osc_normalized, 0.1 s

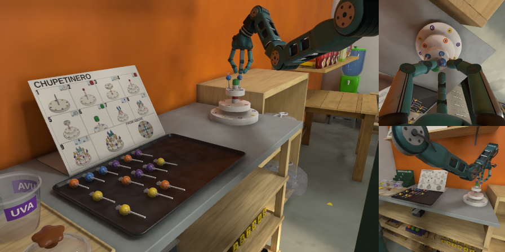R 650 -111 1039, -3 5 -100, -93 -36 1, 25, tips 0 -21 153, 17 10 153, -18 10 152. Base. Camera -361 793 1237, 80 -50 -33, -53 -85 -1

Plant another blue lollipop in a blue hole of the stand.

[0.075, 0.079, 0.044, 0.003, -0.001, 0.099, 0.60, 0.000, 0.000, 0.000, 0.000, 0.000, 0.000, 0.000, 0.000, 0.000, 0.000, 0.000, 0.000]
